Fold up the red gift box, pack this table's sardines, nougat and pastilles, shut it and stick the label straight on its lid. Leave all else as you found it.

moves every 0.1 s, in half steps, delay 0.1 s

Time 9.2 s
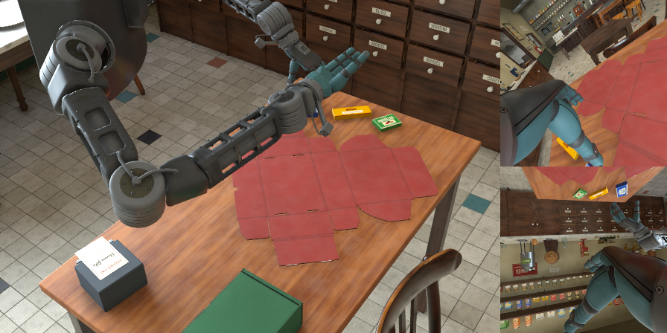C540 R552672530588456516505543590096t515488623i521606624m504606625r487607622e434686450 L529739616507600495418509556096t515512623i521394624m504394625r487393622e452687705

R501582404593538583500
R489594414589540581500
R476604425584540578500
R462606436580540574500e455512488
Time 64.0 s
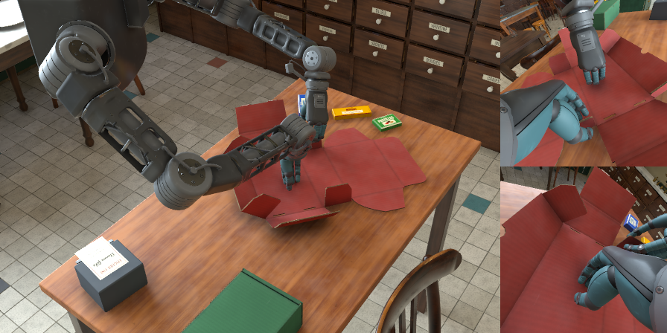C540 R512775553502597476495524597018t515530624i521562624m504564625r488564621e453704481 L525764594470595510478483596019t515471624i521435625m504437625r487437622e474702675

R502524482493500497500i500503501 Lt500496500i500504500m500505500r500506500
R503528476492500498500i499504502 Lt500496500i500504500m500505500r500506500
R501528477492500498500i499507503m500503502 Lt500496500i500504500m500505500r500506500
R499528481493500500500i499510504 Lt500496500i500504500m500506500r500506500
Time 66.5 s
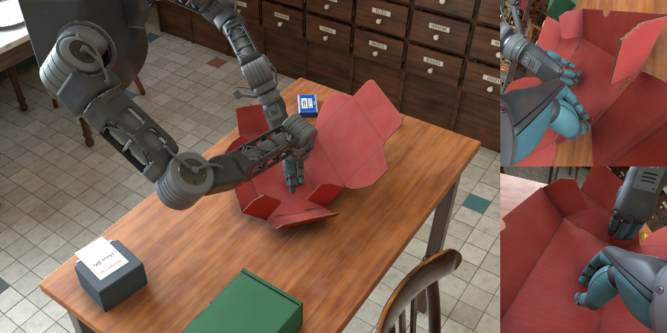C540 R514774549503596472495528596028t515525624i521568625m504568626r488569621e453704480 L512768591536590525479481596000t514461623i519448625m504448624r488449620e463704686

R485446486510478493500m499519501r500503500 L476524500504498495500t504473488i500516492m501508497r500501500
R476420465511470485500i501500500m501499499e475466432 L477524501502498496500
R470414443514472474500i500476503m502487498e453460411 L483522497
R461432430517478464500i500472502m502485497 L485520496t504472487i496513493r500502499
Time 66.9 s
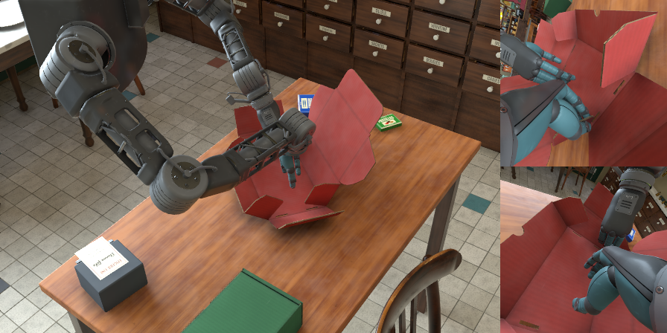C540 R511762545515597481482521596058t515520624i521599624m503586628r487574621e447698467 L510770590540588526478481596000t515463624i524450624m505450624r488449620e461707685

R450454420519484458500i500480500m501490498 L486520500501500502500
R443476413518488456500i500491499 L487518499
R441496414516492463500
R453506435510496476500 L494510502
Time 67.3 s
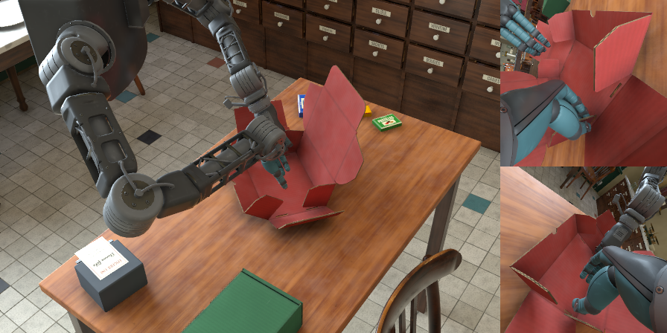C540 R502752529545589496477515596039t515520624i521574625m504574625r487574621e422690446 L508772589541587526478481596000t515462623i521449624m505450624r488450620e460708685

R477506470505498489500
R494504495
hold
hold
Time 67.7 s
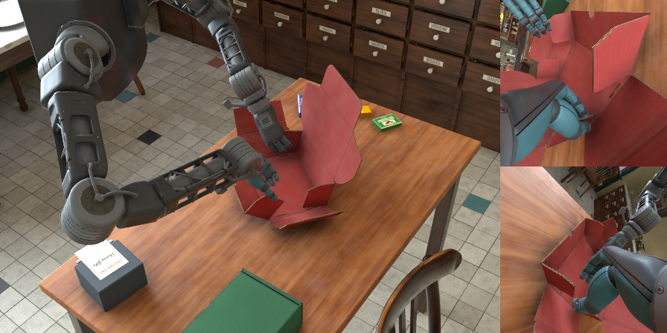C540 R498753523552586500477514596039t515520624i521574625m504573625r487574621e417687443 L508772590541587527478481596000t515462623i521449624m505450624r488450620e460708685

hold
Lt505472487i498514493m499506498
R497502499
hold
R498502501
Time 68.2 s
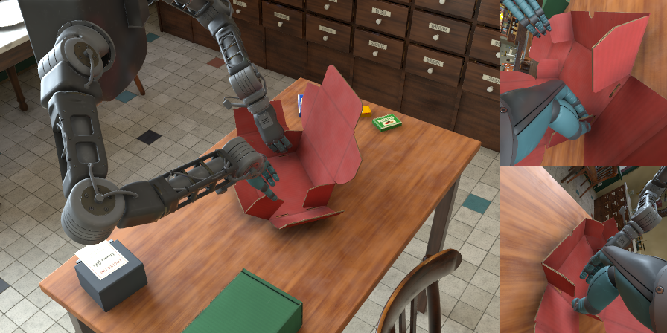C540 R498753523551586500477514596039t515520624i521574625m504573625r487574621e416687443 L508772589540588527478481596000t514462623i518449624m504450624r488450620e460708685

hold
hold
R506522501500496500500t500503500i500496500m500495500r500495500
R511542502500494500500
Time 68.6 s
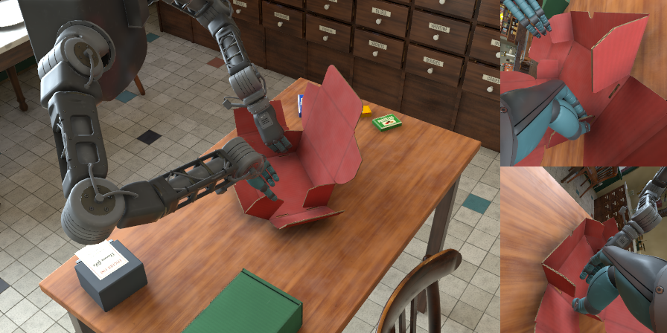C540 R498754523551586500477514596038t515520624i521574625m504573625r487574621e417688444 L508772589540588527478481596000t513462623i518449624m503449624r488450620e460708685

R508550502i500496500m500495500r500495500
R503544501500498500500t500503500i500496500m500495500r500495500
R500534500t500503500i500496500m500495500r500495500
R500524500t500503500i500496500m500495500r500495500 Lt508472487i502515493m501506497r501502499
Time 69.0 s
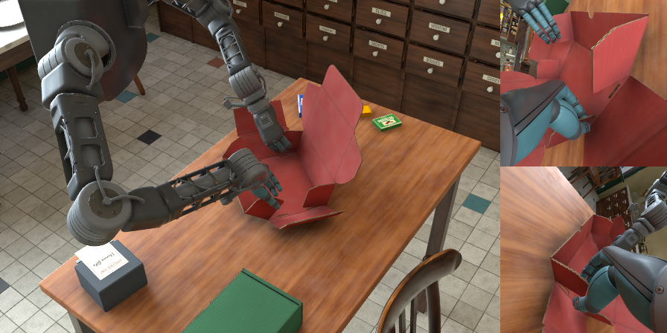C540 R500763523551586502474514595029t515524624i521568625m504566625r488567621e419692446 L508772589540588527478481596000t513462623i518449624m503449624r488450620e460708685

R498514501t500503500i500496500m500495500r500495500
R498508501t500503500i500496500m500495500r500495500
Rt499504500i500496500m500495500r500495500
Rt499504500i500496500m500495500r500495500
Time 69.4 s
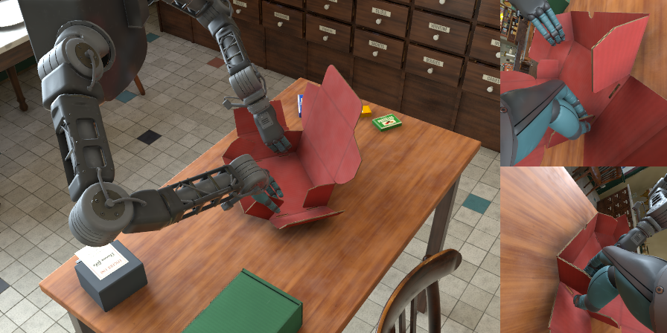C540 R500766523551586502474514595020t516527624i521563625m504560625r487561622e419693447 L508772589540588527478481596000t514462623i519449624m504449624r488450620e460708685

Rt500504500i500496500m500495500r500495500
Rt500504500i500496500m500495500r500495500
Rt500504500i500496500m500495500r500495500
Rt500504500i500496500m500496500r500496500
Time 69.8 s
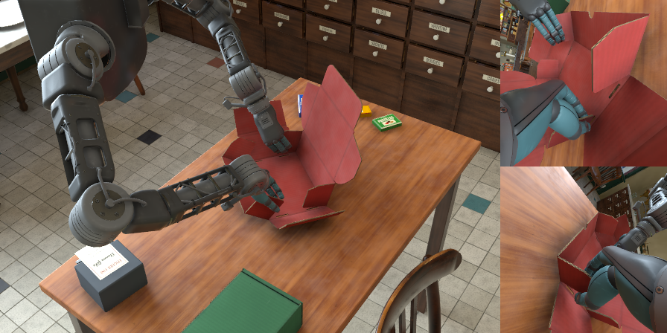C540 R500766523551586502474514595009t515532624i521558625m504554625r487554622e419693447 L508772589540588527478481596000t514462623i519449624m504449624r488450620e460708685

Rt500504500i500496500r500497500
R500500500499500503500t500504500i500495500
R508504502496502515500t500504500i500495500
R517508503490504528500t500501500i500497500r500499500
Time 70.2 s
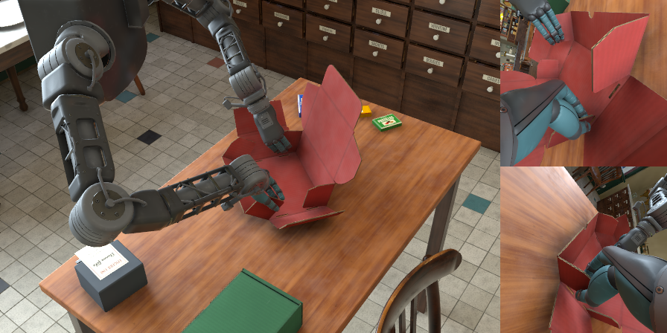C540 R500766523550587501474514595002t515536624i521554626m504551626r487551622e420694448 L508772589540588527478481596000t514462623i519449624m504449624r488450620e460708685

R523512506487506538500t501511496i499494497m500496498r500496500
R526516506486508543500t502523490i499488494m500493496
R527518508485508545500t504531485i499484491m500491495
R528520510485508545500
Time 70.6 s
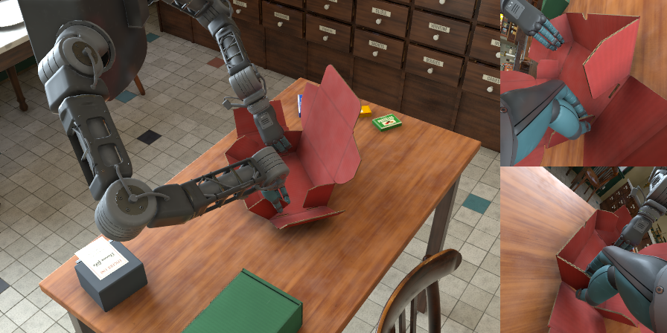C540 R504769524524597491474515595000t515538624i521552625m504550625r487548622e435697456 L508772589540588527478481596000t514461623i519449624m504449624r488450620e460708685

R527524511486508543500i500484492
R524524510489506541500t504529486r501495497
R516524509493504525500
R510524508497502509500e523502526 L498508504500500500500
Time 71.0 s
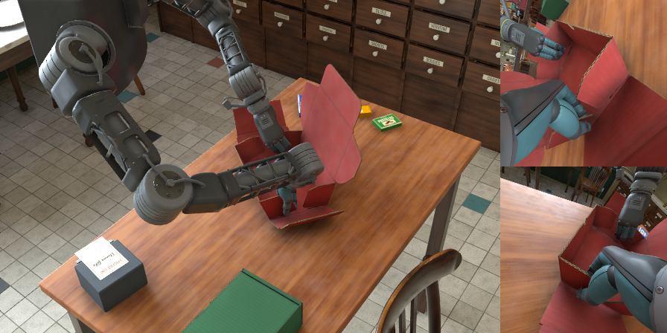C540 R508772525493598482474515595000t515538624i517551624m502550625r487547622e448699469 L508772589540588527478481596000t515461623i519448624m504449624r488451619e460708685

R501524512 L496514501502500489500
R496522519504500502500 L496520498504500478500
R494518516t503530486i502487495 L493524497507500471500
R494514509 L496524498506502469500t506473487i501516492m501504498
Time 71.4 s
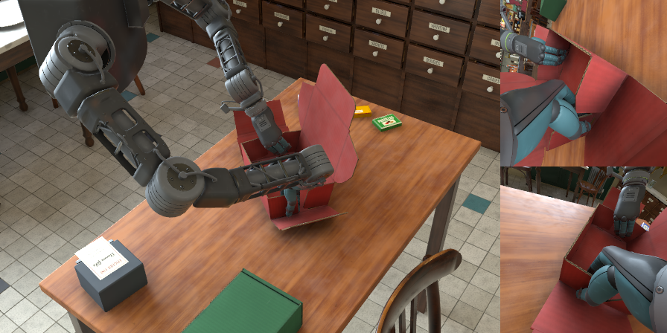C540 R509775527490598483473514595000t514537624i518549623m502550625r487549622e450700472 L508774588550582528476482595000t515461623i519448624m504450624r489451619e457711683

L496524498507502471500
L497522499505500475500t505473487m500504498r500499501
L498518501504500485500
R495510503 Lt503473487i501515493m500507497
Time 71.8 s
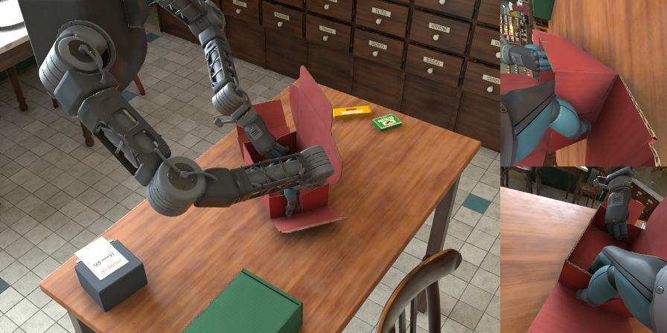C540 R509775527490598483473514595000t514537624i517549624m502550625r487549622e450700472 L508776587564571529474484595000t516460623i519447625m504450624r489451620e453715681

hold
hold
hold
hold
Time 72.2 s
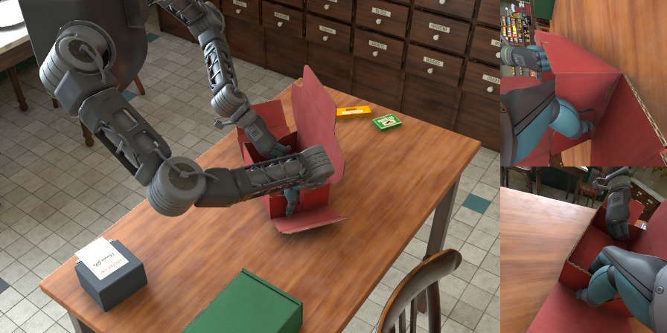C540 R509775527490598483473514595000t514537624i517549624m502550625r487549622e450700472 L509775586566569529474485595000t519462623i526449624m504452623r489451620e453715681

R492508503502510499500 L501518512504508502500
R488506504502518499500 L513514513504518502500
R485506503502522499500 L528514512504522502500i494512494r500501500
R487506502501522497500t503531485i502490495r502492496 L536514509504522502500
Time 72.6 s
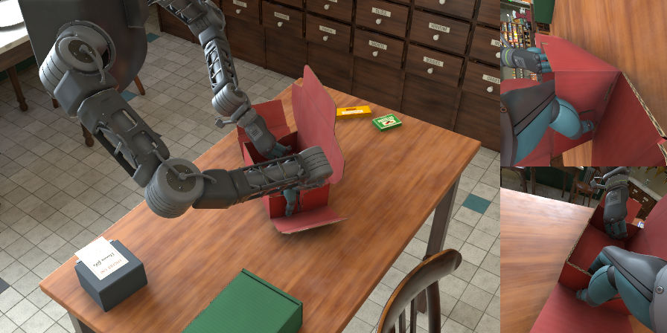C540 R508775528488598484480514597000t514537624i517549624m502550625r486550622e448700469 L510774587568569525481484597000t520462623i526449624m504453623r489451620e455712684

R487506499499522498500 L537514504502522503500
R487506499500524500500 L537512504503520501500t500473487i496515493m501505497
R489506502502524499500 L537512504502520499500
R489506502502522499500 L537512501502522499500t501475487i497517492
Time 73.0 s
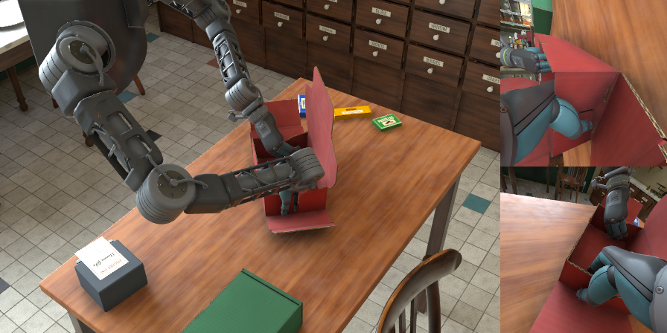C540 R506775528486598486496514599000t514537624i518549624m502550625r486549622e444701466 L517775587571569515496483599000t519460623i522446625m504451624r489452620e461707685

R488506503499522498500 L537512501503522501500
R489506505499522498500 L537514501503522501500
R489508505502522499500 L536520499502522499500
R491510504502520499500 L533524499502520499500
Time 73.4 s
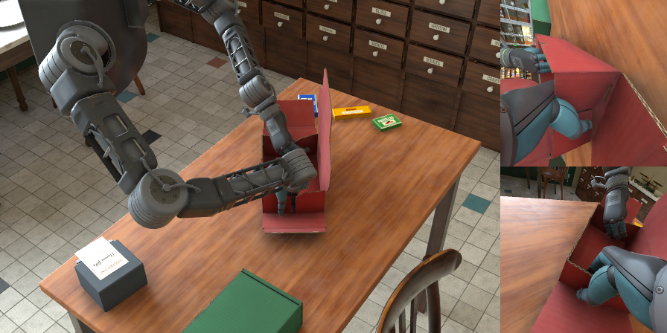C540 R505775529484598488511514598000t514537624i518549624m502550625r486549622e441701464 L524775585572569503512483598000t519460623i522446625m505452623r489452620e467702685

R491510501500514500500 L523524501t500474487i498516492m500505497
hold
Ri502490495m503491495 L506524505502500499500
hold
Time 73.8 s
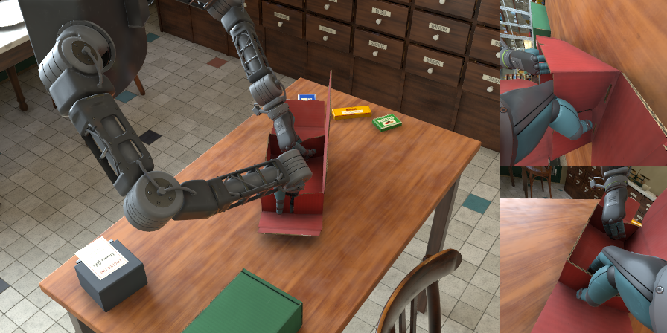C540 R504775530483598489518514597000t513537624i518549624m502550625r486549622e440701463 L527775584572570498518484597000t518460623i521447624m505452623r489452620e470699684

Ri501491496
Ri499494498
hold
R490506500t500518494i500497499m499495498r501496498
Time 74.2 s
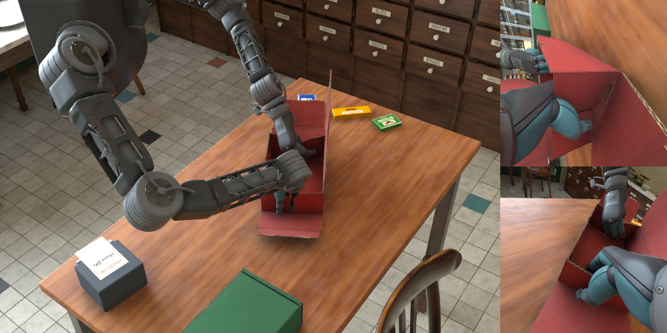C540 R504775530484598489518514597000t515537624i521550624m506549624r486549622e440702463 L527775584572570498519484597000t518460623i521447624m505452623r489452620e470699684

R490500500t500502500i500499500m500499500r500499500
R494480499503498498500t500498500i501502500m500502500r500502500
R499448496510492490500t500496500i501504500m501504500r500504500e489478474
R504416492517490486500t501494499i501509500m501510500r500511499
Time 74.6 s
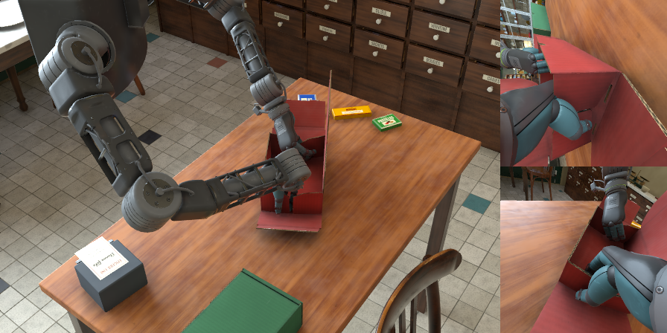C540 R504771530486599492516510598003t514534624i522552624m506552625r486551622e438700460 L527775584572570498519484597000t518460623i521447624m505452623r489452620e470699684

R504400488515494487500i500509500m499510500r500514501
R502406474514498488500t501498500i499507501r501510500
R506428445513500487500i499504501r501504500
R509452414511500485500m499502501
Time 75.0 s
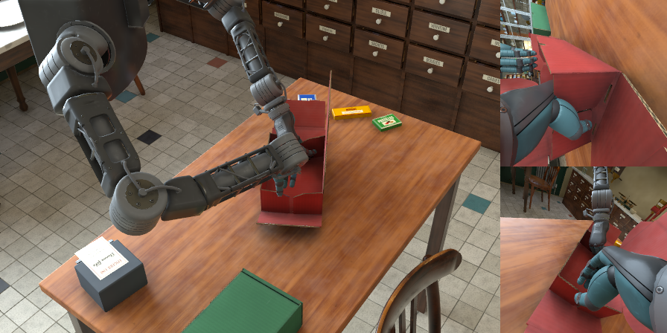C540 R505752524496600502514498599016t515530624i521561625m505561625r487563622e432693452 L527775584572570498519484597000t518460623i521447624m505452623r489452620e470699684

R511470400510502483500t500501500
R514480393510502483500
R515482391512502482500e455472470
R510490391513502484500
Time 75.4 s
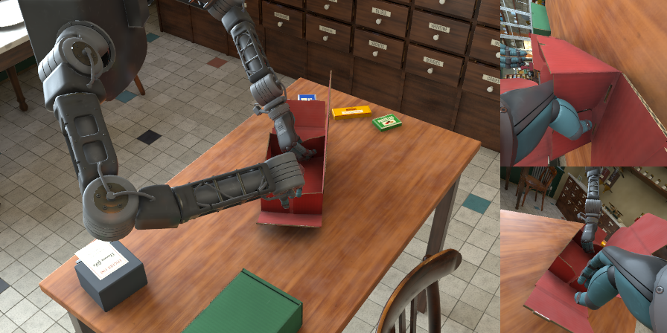C540 R509746503509599511514488598016t515531624i521562625m505563626r487563622e422687445 L527775584572570498519484597000t518460623i521447624m505452623r489452620e470699684

R507506393514502485500
R501532402515500490500
R498558416515500494500
R495580443515500497500
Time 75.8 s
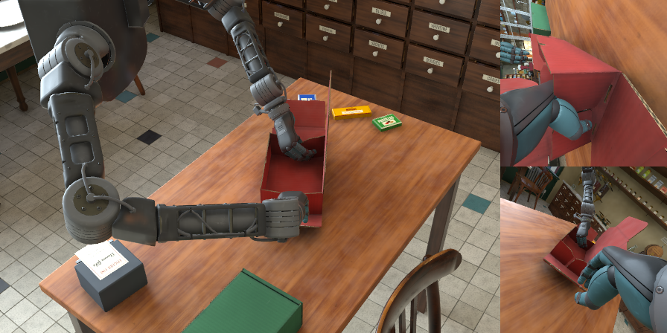C540 R510751483517596522513476596016t515531624i521562625m505563626r487563622e416688444 L527775584572570498519484597000t518460623i521447624m505452623r489452620e470699684

R497594478
R500594507e524538527
R503582532
R506560547
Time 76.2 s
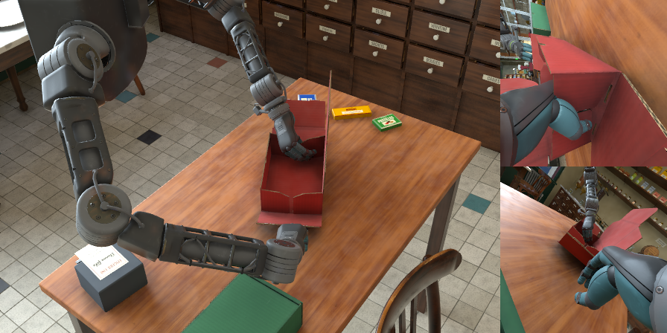C540 R510770483518595525513472595016t515531624i521562625m505563626r487563622e420697449 L527775584572570498519484597000t518460623i521447624m505452623r489452620e470699684

R506534566
R510512571502500499500
R508500565504500499500
R507496556512500499500
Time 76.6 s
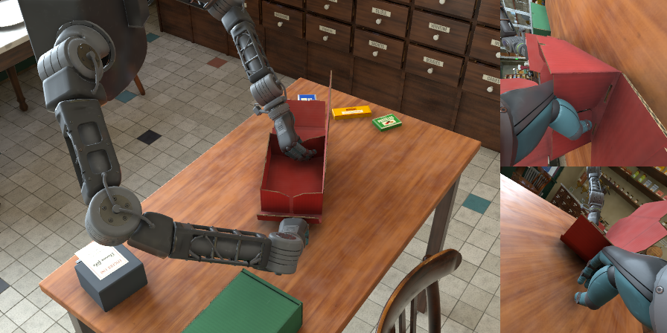C540 R512775497518595527513471595016t515531624i521562625m505563626r487563622e422701453 L527775584572570498519484597000t518460623i521447624m505452623r489452620e470699684

R505488550525500497500
R505484545531500496500
R505480545528500495500e504520517
R507480549524500496500m499500499e506516515
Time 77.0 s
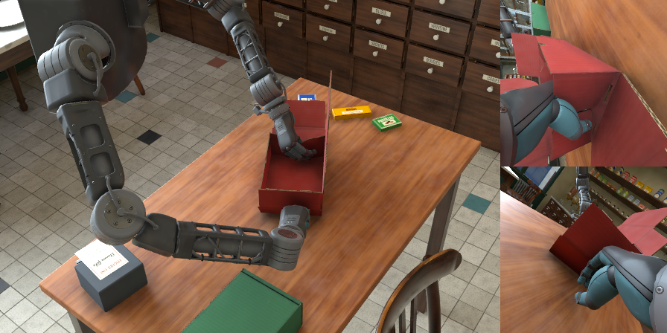C540 R513771508520588544512453588016t515531624i521562625m504562626r487563622e423706457 L527775584572570498519484597000t518460623i521447624m505452623r489452620e470699684

R508482550520500498500
R505486543516500499500
R503492522
Rm500501501
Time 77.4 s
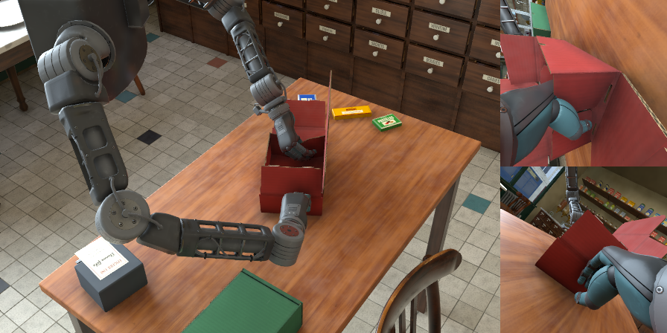C540 R514768517521582553511444582015t515531624i521562625m504561624r487563622e424709460 L527775584572570498519484597000t518460623i521447624m505452623r489452620e470699684

R499500498m500502501
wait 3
R499500498
hold
Rm501501501
hold
hold
R496484476502500499500t500489501i500512500m500514500r500510500
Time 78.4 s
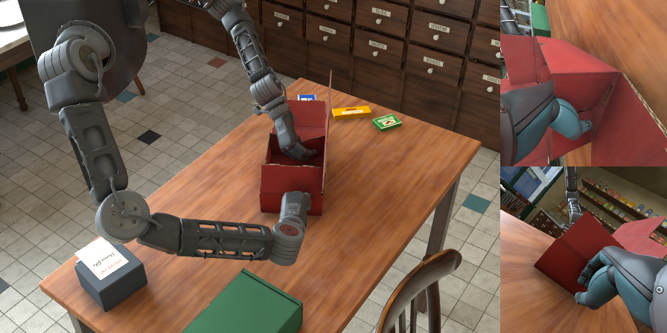C540 R514768516521582553511444582016t515531624i521562625m504563626r487563622e423709460 L527775584572570498519484597000t518460623i521447624m505452623r489452620e470699684

R492468460506500498500t500484500i500517500m500516499r500516500
R495460467511500498500t500486500m500516499
R498460497516500499500m500515499
R502466528519500499500m500511499
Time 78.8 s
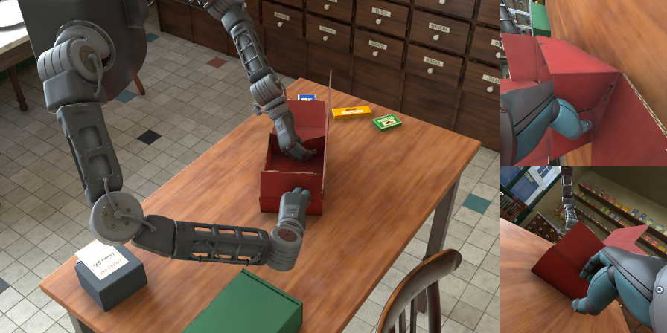C540 R513760512522578559511438578048t515516624i521578625m504580625r487578622e421707458 L527775584572570498519484597000t518460623i521447624m505452623r489452620e470699684

R505476545520500498500e505512514
R506492559518500498500m500503500
R509502559513500498500m500496501
R507506556500500500500m500492501
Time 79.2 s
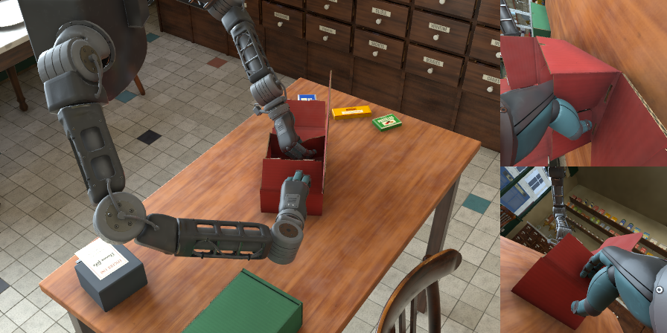C540 R515757523523569568510428569051t515515624i521576625m504586625r487579622e422711462 L527775584572570498519484597000t518460623i521447624m505452623r489452620e470699684

R505506550484500501500 L505522507
R503508537471500503500
R502508520465500505500m500498500
R502510511465500505500
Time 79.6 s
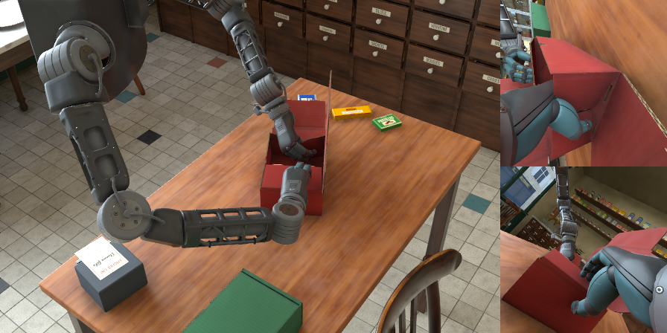C540 R516759530522580556511441580049t515515624i521579625m504579625r487579622e424709460 L527775584572570498519484597000t518460623i521447624m505452623r489452620e470699684

R500516507465500505500e521466478
R499522506465500505500i499500500 L505520507501500494500
R499524498466500504500 L506518505500500493500
R499516498478500503500i500499500
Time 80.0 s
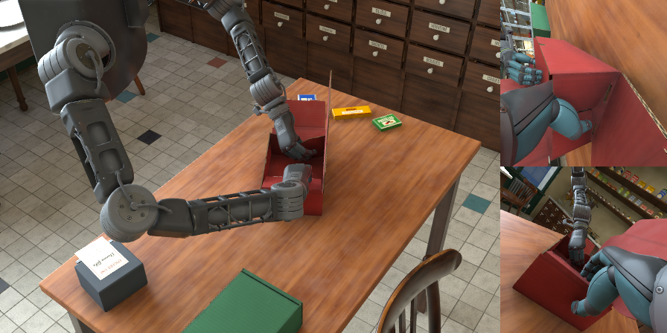C540 R516763530519592534512464592049t515515624i520580625m504579625r487579622e429703457 L528775584572569498519484597000t518460622i521447624m504452623r489452620e469700684

hold
R499502498m499500500
hold
R497504499498500501500t500505500i500499500r500495500
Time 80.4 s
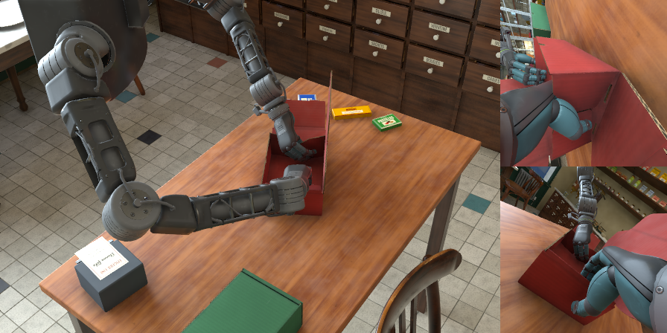C540 R516764530518594530513467594049t515515624i521579625m504579625r487579622e430702457 L528775584572569498519484597000t518460622i521447624m504452623r489452620e470700684

R499516506485500503500i500500501 L506516505502500492500
R502528513471500503500i500500501r500494500 L506516505500500490500
R504534512466500504500t500504500i500499500m501500500r500494500
R502534506466500504500i500499499r500499500 L506516508
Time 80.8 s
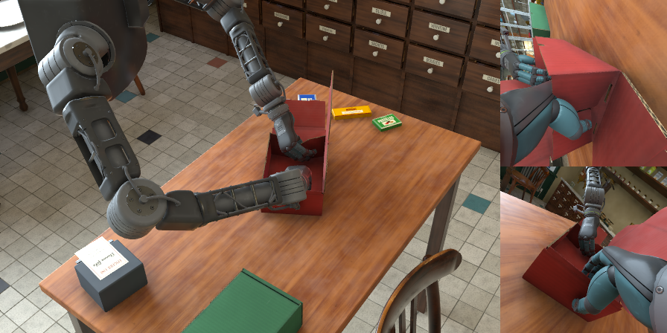C540 R516768531516598515513483598045t515520624i521580626m504579625r487573622e434700458 L528775584573568498518483597000t519459622i521446625m504451623r489452620e469700684

R500530500472500505500t500504499i500496499m500499500 L506516508500498493500
R499520498478500503500t500506499i500495500m500497500r500500499
R498510494487502502500i500495500r501498499
R498504494m500497500
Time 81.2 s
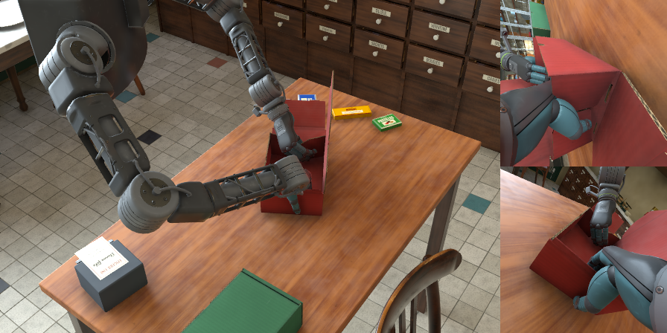C540 R516773530514599499514499599036t515525624i521577625m504577625r487573621e438698459 L528775584574568498518484597000t519459622i521445625m504451623r489452620e469701684

R497502492504500499500t500504500i500495500m500497500r500499500
R498500489512500499500
R497500488513500498500t500504499i500494499m500496499
R499498488513500498500t501505499i500492499m500495499
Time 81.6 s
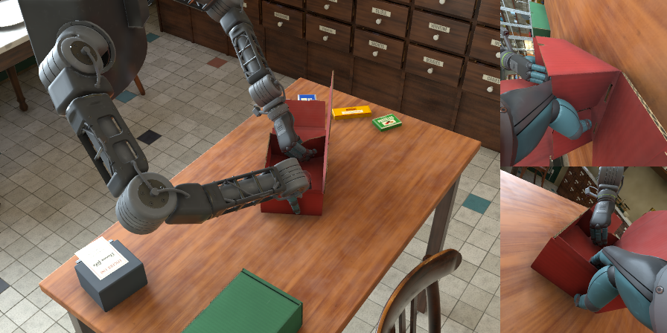C540 R516773529515599504514494599033t515529623i521576626m504576625r487574622e436699459 L528775584574568498518484597000t519459622i521445625m504451623r489452620e469701684

R498498487513500498500t501506499e488500494
R500498486511500498500t501506499i500492499m500495499r500498500
R498500487506500498500t500507498i500491498m500494499r500497499
R499500488t500506498i500489498m500493499
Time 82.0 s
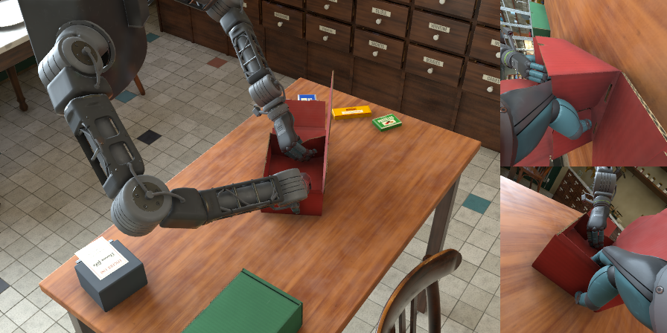C540 R516773529516598512513486598027t516533623i521575626m504575625r487573622e434700458 L528775584574568498518484597000t519459622i521445625m504451623r489452620e469700684

Rt500506498i499488498m500493498r501496499
Rt500507498m500493498
Rt501508498i499488498m500493498
Rt501509498r500497500
